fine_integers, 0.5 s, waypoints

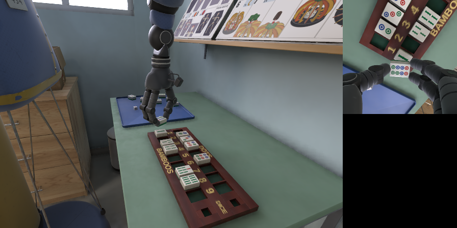R 524 -99 880, 0 1 -100, -84 -54 0, 36, tips 0 -30 176, 15 29 178, -15 28 178. Camera 406 -655 1141, 25 88 -40, 96 -26 3
52430,-9869,87993,-27468,15095,72,3610,0,-2990,17640,1517,2899,17821,-1517,2842,17794

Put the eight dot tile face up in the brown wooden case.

59008,-28319,87929,-24439,19656,-97,2231,0,-2443,17506,1517,2509,17747,-1517,2444,17684
